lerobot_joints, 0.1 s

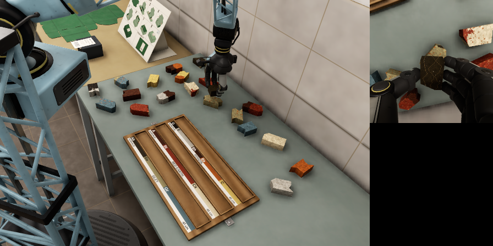R joints 55 67 31 92 -53 36 -27, 647 -389 97, 1 0 -100, 86 52 1, 39, tips 0 -31 176, 30 31 178, 0 31 178, -30 32 178. Torso joints 779. Base. Camera -418 -575 889, 70 21 -69, 33 -94 4
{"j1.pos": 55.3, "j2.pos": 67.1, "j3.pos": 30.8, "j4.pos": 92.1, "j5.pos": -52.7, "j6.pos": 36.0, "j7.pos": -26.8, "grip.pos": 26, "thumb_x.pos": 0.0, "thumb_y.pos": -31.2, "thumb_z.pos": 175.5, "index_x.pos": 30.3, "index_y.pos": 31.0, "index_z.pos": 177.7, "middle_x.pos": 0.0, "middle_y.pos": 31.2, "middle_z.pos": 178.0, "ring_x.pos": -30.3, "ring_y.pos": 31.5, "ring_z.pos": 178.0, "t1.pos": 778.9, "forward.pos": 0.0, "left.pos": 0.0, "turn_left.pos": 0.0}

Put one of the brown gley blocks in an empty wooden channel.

{"j1.pos": 53.9, "j2.pos": 62.8, "j3.pos": 26.1, "j4.pos": 101.5, "j5.pos": -52.9, "j6.pos": 29.0, "j7.pos": -12.2, "grip.pos": 16, "thumb_x.pos": 0.0, "thumb_y.pos": -18.5, "thumb_z.pos": 171.9, "index_x.pos": 30.3, "index_y.pos": 23.5, "index_z.pos": 175.9, "middle_x.pos": 0.0, "middle_y.pos": 23.5, "middle_z.pos": 175.7, "ring_x.pos": -30.3, "ring_y.pos": 24.1, "ring_z.pos": 175.9, "t1.pos": 780.2, "forward.pos": 0.0, "left.pos": 0.0, "turn_left.pos": 0.0}
